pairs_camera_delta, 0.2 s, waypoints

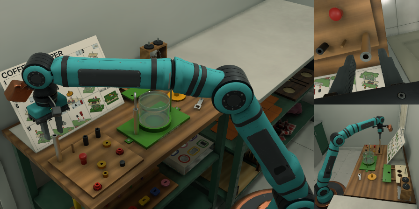R -328 89 1110, 0 82 57, -67 42 -61, 36. Base. Camera 847, 0 -82 -58

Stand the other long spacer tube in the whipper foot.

position x=+1 y=+10 z=+8 | base forward=+0 left=+0 turn_left=+0.0
